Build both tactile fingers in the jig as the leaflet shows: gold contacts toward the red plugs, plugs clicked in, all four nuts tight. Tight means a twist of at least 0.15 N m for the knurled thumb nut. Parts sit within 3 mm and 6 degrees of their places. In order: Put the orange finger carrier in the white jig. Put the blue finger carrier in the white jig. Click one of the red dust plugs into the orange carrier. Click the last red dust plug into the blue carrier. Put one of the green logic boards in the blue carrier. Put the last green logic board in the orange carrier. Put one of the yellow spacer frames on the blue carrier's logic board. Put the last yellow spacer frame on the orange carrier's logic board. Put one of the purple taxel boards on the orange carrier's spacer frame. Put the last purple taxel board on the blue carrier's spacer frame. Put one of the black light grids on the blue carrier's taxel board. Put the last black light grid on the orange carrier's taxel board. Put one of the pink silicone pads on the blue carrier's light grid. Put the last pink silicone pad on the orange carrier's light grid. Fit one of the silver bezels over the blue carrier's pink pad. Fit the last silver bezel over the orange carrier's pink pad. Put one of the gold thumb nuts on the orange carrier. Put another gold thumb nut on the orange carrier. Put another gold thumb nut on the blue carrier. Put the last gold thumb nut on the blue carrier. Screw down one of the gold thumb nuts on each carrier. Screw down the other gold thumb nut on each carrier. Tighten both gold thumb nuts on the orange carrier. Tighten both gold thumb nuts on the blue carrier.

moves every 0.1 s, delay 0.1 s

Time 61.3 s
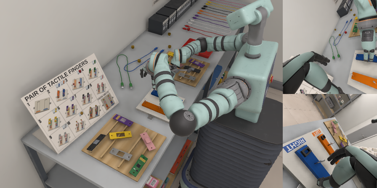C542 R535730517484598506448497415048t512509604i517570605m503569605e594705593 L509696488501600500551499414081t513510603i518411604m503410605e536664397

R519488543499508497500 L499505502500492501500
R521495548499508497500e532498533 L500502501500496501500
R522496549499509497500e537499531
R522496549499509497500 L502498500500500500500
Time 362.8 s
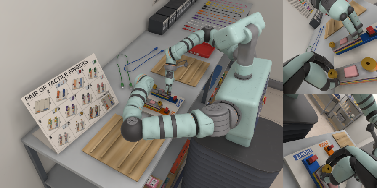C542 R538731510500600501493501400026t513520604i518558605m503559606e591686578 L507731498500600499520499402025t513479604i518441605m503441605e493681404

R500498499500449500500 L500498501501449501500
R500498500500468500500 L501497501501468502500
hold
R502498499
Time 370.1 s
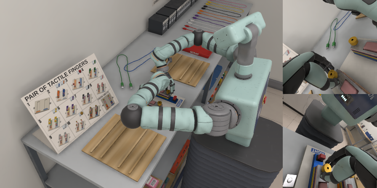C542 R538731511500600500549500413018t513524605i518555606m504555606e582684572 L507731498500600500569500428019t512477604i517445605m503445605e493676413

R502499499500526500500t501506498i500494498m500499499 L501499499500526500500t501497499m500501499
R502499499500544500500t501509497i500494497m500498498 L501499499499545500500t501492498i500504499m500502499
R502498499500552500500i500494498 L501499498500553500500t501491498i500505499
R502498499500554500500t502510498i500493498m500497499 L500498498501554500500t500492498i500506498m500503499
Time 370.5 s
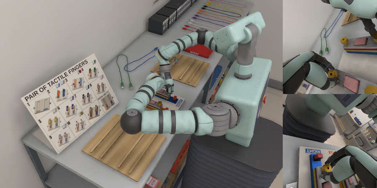C542 R538732510500600501504501400016t512525604i518553605m504553605e593684579 L507732498500600498529498404017t513475604i518445605m503446605e493677404

R502498498500555501500 L499498499501554500500m501504499
R502498498500554501500t503509498 L499498500501554499500
R502499498499553500500 L500498500501554499500
R501499497499554500500 L500498499501555499500t498493498
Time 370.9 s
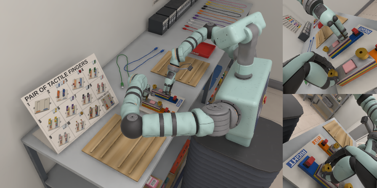C542 R538732510501600502429502429016t511525604i519553605m504553605e599678583 L506732498499600499450499413016t514474604i518445605m504446605e493682408

R501498497500555501500 L501498500500555499500
R500498498500555502500t505509497 L501498500500555500500
R500498498500555501500 L501497499500555500500
R500498497501551501500 L501497499499551500500
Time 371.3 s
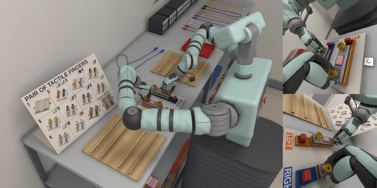C542 R538732510501600499400501504016t511525604i519553605m504553605e587677576 L506732498500600500402500478016t513474604i518445605m504446605e495685427

R500497497502531501500 L501497500499532500500
R500497498502511501500
L501497499500502501500t499495498i499504499
L501498499t499496499m500503499
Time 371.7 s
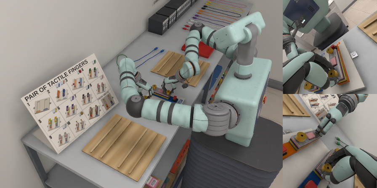C542 R537731510500600500409500542016t512525604i519553605m504552605e579673570 L506731498501600500401501517016t513474604i518446605m504446605e497684434

hold
Li500503499
hold
R501498498 L501497499
hold
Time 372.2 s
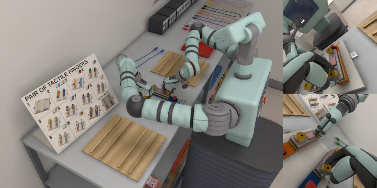C542 R537731510500600500409500541016t513525604i519553605m504552605e578673570 L506731498500600500401500517017t513475604i518445605m503446605e497684434

hold
R501498499499499500500t503507499i499495499m500499500 L501497498500499500500t499497499m500502499
R501498499499498500500t501502500i500498500 L501497498500498500500t500499500i500501500m500501500
R501498499500497500500t500499500i500501500m500501500 L501498498500497500500t500501500i500499500m500499500
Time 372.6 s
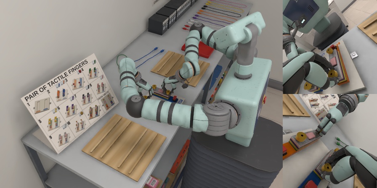C542 R537731510500600500408500540016t513524604i518554606m504553605e579674571 L506731498500600500401500515017t513475604i518445605m503446605e497684434

R501498499500493500500t500499500m500501500 L501498498500493500500t500501500i500498500
R502499499500475500500t500498500i500502500m500502500 L502498498500475500500t500502500i500497500m500498500
R502499499500456500500t500498500i500502500m500503500 L502498499500456500500t500502500i500497500m500497500
R502499499500447500500t500497500i500503500m500503500 L502499499500447500500t500502500i500499500
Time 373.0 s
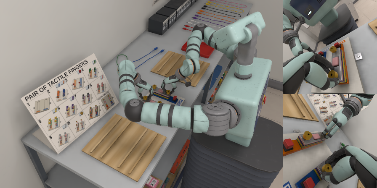C542 R538731510501600500400501504021t513522604i519556606m503555605e589678577 L506731498500600499402500478022t513478604i518442605m503444606e495685425

R502499500500445500500t500499500m500503500 L501499499501445500500i500501500
R502499501499445500500t500499500 L501498499501445500500i500501500m500498500e497491458
R500498501498446501500 L501498499501446500500t500501500i500499500
R499497501498447501500t500499500i499501500m500501500 L501499499501447500500t500501500
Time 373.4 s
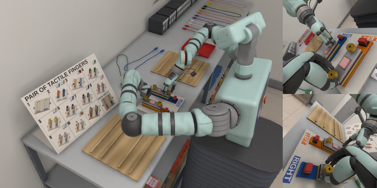C542 R538732510501600501429502429025t513521604i519558606m503558605e599678583 L506731498499600499450498413024t513479604i518443605m503441606e493681407

R499497501499448500500 L502498500501448500500
R500498500499448500500 L502499500501447500500t500501500
R501499499499446500500 L502498500501446500500
R501498499499445499500 L502498501501446500500
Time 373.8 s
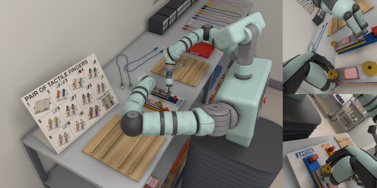C542 R538731510499600500502500400026t512520604i518559606m503559605e591683579 L507731498501600498528498404026t513479604i518441605m503441606e493674405

R500498500500448499500 L501497501501448501500
R500498499500466500500 L500497501501466502500
R501498499500487500500 L501498501500487502500
R502498499501497499500 L502498500
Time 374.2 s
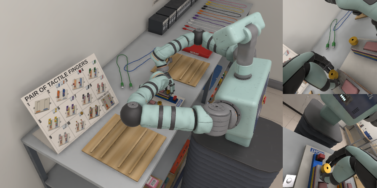C542 R537731510500600499550499414026t512520604i518559606m503559605e581683572 L506731498500600500571500430026t513480604i518441605m503441606e493673414

hold
hold
hold
hold
R501499500 L501499500
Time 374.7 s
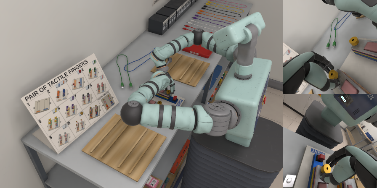C542 R538731510501600500551500414026t512520604i518559606m503559605e581683572 L506731498500600500571500430026t513480604i518441605m503441606e493673415

L502500500
R501499500
R501499500
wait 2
R501499500500501501500t500505500i500493499m500495500 L500498499500501500500t500496500i500503500m500506499
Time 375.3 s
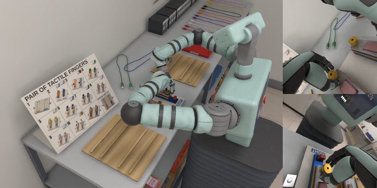C542 R538731511501600500551500414026t512520604i518559606m503559605e581683572 L507731498500600500571500430026t513480604i518441605m503441606e493673415

R501499500500502501500 L500498499501502500500
R502498500500503500500i500494500m500495500 L501499500501503500500t500496500i500504500m500506499
R502498499500508500500t501500500i500499500m500500499 L501499500500508500500t500496500i500503500m500503500
R502499499500526500500t501504499i500497499m500500499 L501499499499526500500t500501500i500503500m501500500
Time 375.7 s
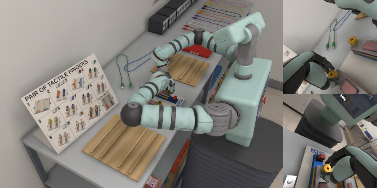C542 R538731510500600500545500410019t512523605i518554606m503554605e583683573 L506731498500600500566500425018t513476604i518445605m503446605e493674413

R502499500500544500500t501508498i500495498m500499499 L501499498499544499500t500498500i499500500
R502498499500551500500i500495498 L501499498500551499500t500494498i499502499m500502499
R502498498500552501500t502509498i500494499m500497500 L501498498501552500500t500491498i500504499m500504499
R501498498499552501500 L500498499501552500500m500503499
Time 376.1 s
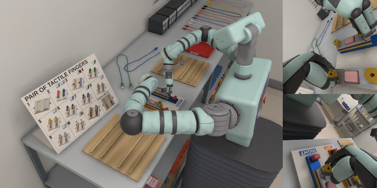C542 R538731510500600501475501403017t511524604i518553605m503554605e595681581 L507732498500600498500498400017t513475604i517445605m503446605e493675404

R501498498499552500500i499495499 L499497500501552499500i500506499m500504499
R502499498500552500500t503509498i499494498m500497499 L500498500501553499500t499492498m500504499
R501499498500553500500 L501498500501554499500i499507498
R500498498499555501500 L501497500500554499500
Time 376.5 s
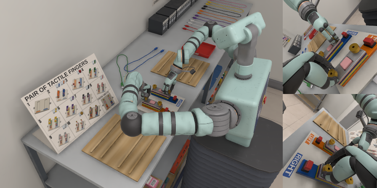C542 R538732510502600501413502450015t512525604i518552605m503554605e598676582 L506731498499600500429499430016t513474604i518445605m503447605e493682411

R500498498500555502500 L501498500500555499500
R499498499500555501500 L501498500500555500500
R499498499501554501500 L501497500500553500500
R500498499502536501500 L501497499500536500500
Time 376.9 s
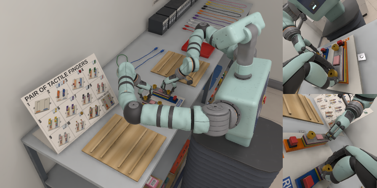C542 R537732510501600499405501530015t513525604i518552605m503554605e582674573 L506731498501600501400501504016t513474604i517445605m503447605e496684431

R500497499502514501500 L501498499499515501500
Rt501507498i500497499
R501498499t501505499
hold
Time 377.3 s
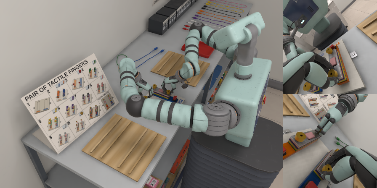C542 R537731510500600500409500542016t513525604i518552605m503554605e578672570 L506731498500600500401500517016t513474604i517445605m503447605e497683434

hold
L501497499
R502498498 L502496498
hold
hold
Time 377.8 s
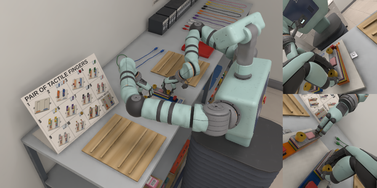C542 R537731510500600500409500542016t513525604i518552605m503554605e578672570 L506731498500600500401500517016t513474604i517445605m503447605e497683434

R501498499499499500500t501505499i499498500 L501498498500499500500t498493498i500506499
R501498499499498500500t500502500i500499500m500499500 L501498498500498500500t499497499i500502499m500501499
R501498499500497500500t500499500i500501500m500501500 L501498498501497500500t500501500i500499500m500499500
R501498499500493500500m500501500 L501498499501492500500
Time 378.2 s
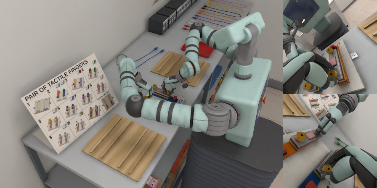C542 R537731510500600500408500539017t512524605i518553605m503554605e579673571 L506731498500600500401500514018t512476604i517445605m503446605e497683433

R502498499500475500500t500498500i500502500m500502500 L501499499500474500500t501501500i500498500m500498500
R502499499500456500500t500498500i500502500m500503500 L502499498500456500500t501502500i500497500m500498500e492503464
R502499500500447501500t500497500i500503500m500503500 L502498499500448500500t501503500i500496500m500497500
R502499501500445501500t500497500 L501498499500446500500i500498500m500497500
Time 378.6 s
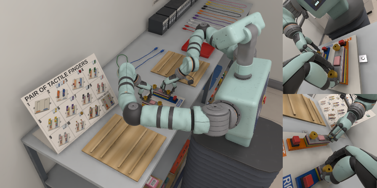C542 R538731509501600500401501484022t512522605i518555605m503557605e593678580 L506731498499600499409499458023t513478604i517442605m503443606e494683419

R502499501499445500500i500503500 L501499499501445499500t500502500i500501500m500497500
R500498501499446500500 L501499499501445500500i500501500
R499497501498447501500 L501499499501447500500m500499500
R499498500498448501500i500501500 L501498500501448500500
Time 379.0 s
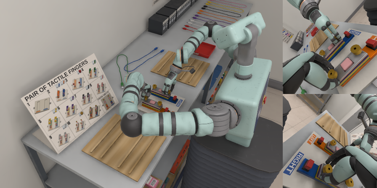C542 R538731510500600501445501417026t512520605i518558605m503558605e599677583 L506731497499600499469498405026t513479604i517442605m503441606e493677405

R500498500499449500500 L502498500501449500500
R500498500500448499500 L502498501501449500500
R500498499500447499500 L502498501501447500500
R500498499500448500500 L501498501501447501500
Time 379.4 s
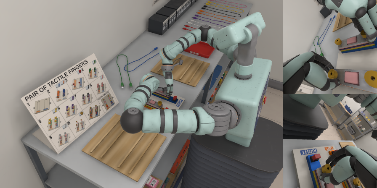C542 R538731510500600500520500402026t512520605i518559605m503558605e587682577 L507731498501600499545498411026t513480604i517442605m503441606e493672408

R501498499500464500500 L500497501501464502500
R501498499500485499500 L501497500501486502500
L502498500500497501500
hold
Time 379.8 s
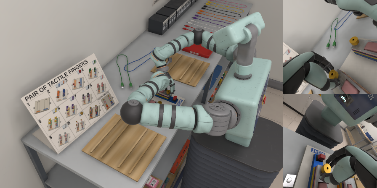C542 R538731510500600499551499414026t512520605i518559605m503558605e581682572 L507731498500600500571500430026t513480604i517442605m503441606e493671414

hold
R501499500
hold
R501500501 L501500500
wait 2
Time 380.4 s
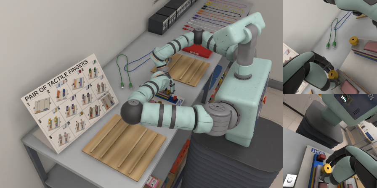C542 R538732511500600500551500414026t512520605i518559605m503558605e581683572 L507731498500600500571500430026t513480604i517442605m503441606e493671415

hold
R501498499500501500500t500505500i500496500m500495500 L501498500500501500500t500496500i500504500m500505500
R502498499500502501500i500495500 L501498500500502500500t500495500m500506500
R502498500500503501500t500505500m500495500 L501499499500503500500i500505500
R501499500500508500500t500501500i500499500m500499500 L501499499500507500500t500499500i501500500m500500499
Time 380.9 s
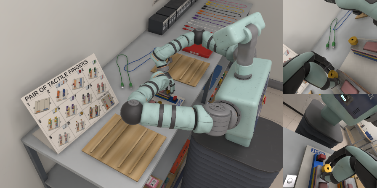C542 R538731511500600500548500412019t512523605i518555605m503554605e582683573 L507731498500600500569500428019t513477605i517445605m503446606e493671414

R501499499500526500500t501505498i500498499m500499499 L501499499500525500500t500495498i500502499m500500499
R502499499500544500500t501509497i499496498m500498498 L500499499500544500500t500493498i500503499m501501499
R502499499500550500500e532491520 L500499498500551500500t500492498i500504499
R502498499499550500500t501508498i499495499m501496499 L500498498501551500500i500505498
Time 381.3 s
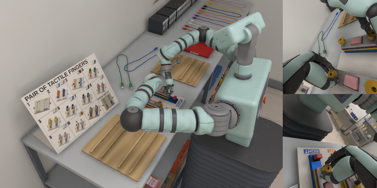C542 R538732511500600501494501400016t512525604i518554604m503554605e592681579 L507732498500600498521499402017t514474604i518445605m504445605e493673405

R501498499499550501500 L499498499501550500500i500506498m500504499
R501498498500551501500 L499498500501550500500
R501498498500551500500m500496499 L500497500501552499500
R501499498499552500500 L500497500500553499500t498494498i499505499
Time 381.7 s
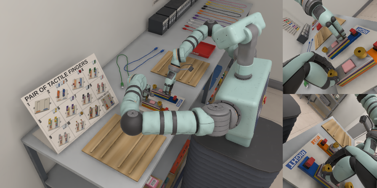C542 R538732510501600501427502432016t511525604i517553605m504554605e599674583 L506732498499600499447499415016t515474604i518446605m503446605e493678407

R500499498499553501500 L500498500500553499500
R500498498500554501500 L501498500500554499500
R500498498500555501500 L501498500500554500500
R499498498500554501500 L500497500500554500500
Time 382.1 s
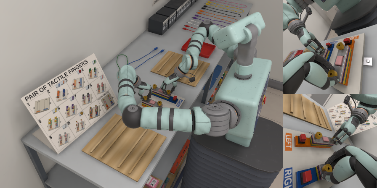C542 R538732510501600499400501507016t511525604i517553605m503554605e588674577 L506732498500600500402500480016t514474604i517446605m503446605e495683425

R500498498501540501500 L501497500500541500500
R500497499502518501500 L501497500500519501500
hold
R501498499
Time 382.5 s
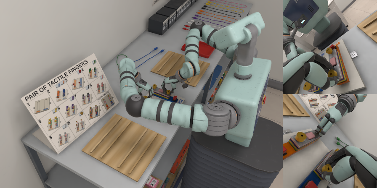C542 R537731510500600500409500542016t511525604i517553605m503554605e578670570 L506732498500600500401500517016t514474604i517446605m503446605e497682434

hold
Rt503508498i500496499
hold
R501497498
Lt497494499
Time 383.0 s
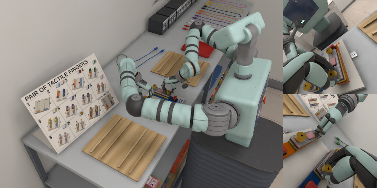C542 R537731510500600500409500541016t512525604i518553605m503554605e578670570 L506732498500600500401500517016t514474604i517446605m503446605e497682434

hold
hold
hold
Rt501505499i500497499m500497499 L501498499500499500500t498496499i500504499m500503499
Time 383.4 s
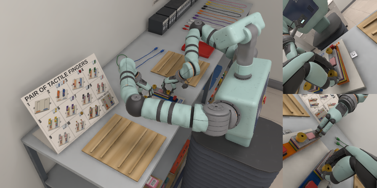C542 R537731510500600500409500541016t512525604i518553605m503554605e578670570 L506732498500600500401500517016t514474604i517446605m503446605e497682434

R501498500500498500500t500502500i500499500m500499500 L501498498500498500500t500499500i500501500m500501500
R501498500500497500500t500499500i500501500m500501500 L501498498500497500500t500501500i500499500m500499500
R502498499500493500500t500499500i500502500m500502500 L501498499500492500500t500501500i500498500m500498500
R502499498500475500500t500498500i500502500m500503500 L502498499500474500500t500502500i500498500m500498500e495500481
